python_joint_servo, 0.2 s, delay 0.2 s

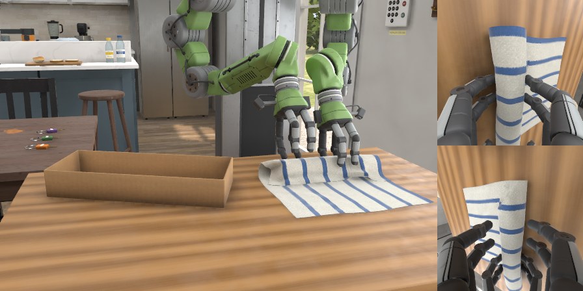R joints -34 -49 67 97 130 108 -5, 414 -58 63, 49 0 -87, -87 -1 -50, 58, tips 19 -37 146, 18 37 147, -18 37 147, -18 -37 147. L joints -33 -45 64 91 132 103 -1, 430 53 31, 48 1 -88, 88 0 48, 43, tips 18 30 147, 18 -29 147, -18 -29 147, -18 29 146. Torso joints 700. Base. Camera 1277 -434 340, -94 20 -28, 21 98 0
right.servo_j([-0.586, -0.856, 1.166, 1.693, 2.260, 1.892, -0.086])
right.gripper.move(0.058)
right.move_thumb(0.019, -0.037, 0.146)
right.move_index(0.018, 0.037, 0.147)
right.move_middle(-0.018, 0.037, 0.147)
right.move_ring(-0.018, -0.037, 0.147)
left.servo_j([-0.571, -0.778, 1.115, 1.585, 2.306, 1.803, -0.025])
left.gripper.move(0.043)
left.move_thumb(0.018, 0.030, 0.147)
left.move_index(0.018, -0.029, 0.147)
left.move_middle(-0.018, -0.029, 0.147)
left.move_ring(-0.018, 0.029, 0.146)
torso.move(0.700)
base.move(0.000, 0.000, 0.000)

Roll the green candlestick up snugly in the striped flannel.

right.servo_j([-0.573, -0.830, 1.149, 1.670, 2.277, 1.869, -0.082])
right.move_middle(-0.018, 0.036, 0.147)
left.servo_j([-0.434, -0.589, 1.305, 1.234, 2.274, 2.215, -0.367])
left.gripper.move(0.028)
left.move_thumb(0.018, 0.012, 0.142)
left.move_index(0.018, -0.005, 0.139)
left.move_middle(-0.018, -0.006, 0.140)
left.move_ring(-0.018, 0.006, 0.139)
